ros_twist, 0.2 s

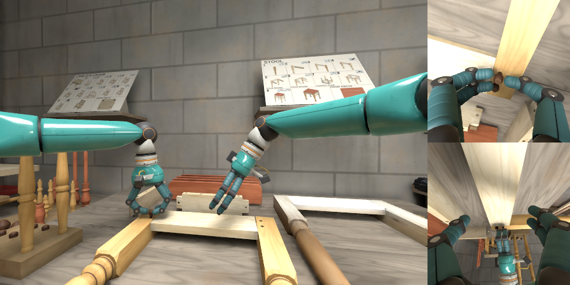R 622 95 798, -4 54 -84, -100 -7 0, 97, tips 0 -58 145, 12 56 147, -12 57 147. L 595 297 745, 5 -6 -100, -28 96 -7, 15, tips 0 17 130, 12 -16 130, -12 -15 131. Base. Head 12 0. Camera 181 19 958, 98 21 -1, 21 -98 0

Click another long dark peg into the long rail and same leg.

right_twist: {linear: {x: 0.000, y: 0.000, z: 0.000}, angular: {x: 0.00, y: 0.00, z: 0.00}}
right_gripper: {position: 0.099}
right_thumb: {thumb_x: 0.000, thumb_y: 0.000, thumb_z: 0.000}
right_index: {index_x: 0.000, index_y: 0.000, index_z: 0.000}
right_middle: {middle_x: 0.000, middle_y: 0.000, middle_z: 0.000}
left_twist: {linear: {x: -0.003, y: 0.010, z: 0.040}, angular: {x: 0.19, y: 0.12, z: 0.00}}
left_gripper: {position: 0.015}
left_thumb: {thumb_x: 0.000, thumb_y: 0.000, thumb_z: 0.000}
left_index: {index_x: 0.000, index_y: 0.000, index_z: 0.000}
left_middle: {middle_x: 0.000, middle_y: 0.000, middle_z: 0.000}
cmd_vel: {linear: {x: 0.000, y: 0.000}, angular: {z: 0.00}}
head: {pan: 0.00, tilt: 0.00}
